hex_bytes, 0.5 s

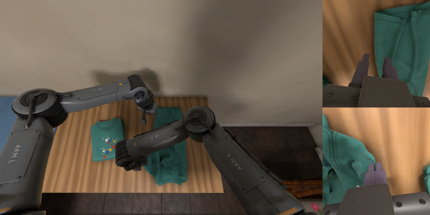R -111 770 13, 4 100 0, -100 4 0, 3. L -54 695 272, 14 99 3, 93 -12 -34, 30. Base. Head 0 66. Camera 816, 0 91 41, 100 0 0

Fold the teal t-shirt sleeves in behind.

80E6BB6327928107FFFEE800800800800800800AE0800800800800800
